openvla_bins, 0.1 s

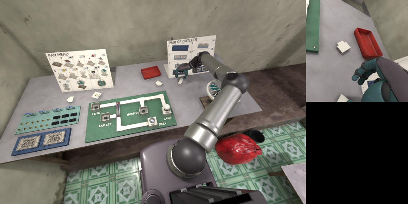R 222 -202 970, 0 55 83, -92 -33 22, 38, tips 15 20 124, 24 74 125, 6 73 125, -10 40 66, -21 39 59. Base. Camera 1608, 0 -55 -84

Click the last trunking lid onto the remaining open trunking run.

131 126 130 128 129 129 102 128 128 128 128 128 128 128 128 128 128 128 128 128 128 128 128 128 128
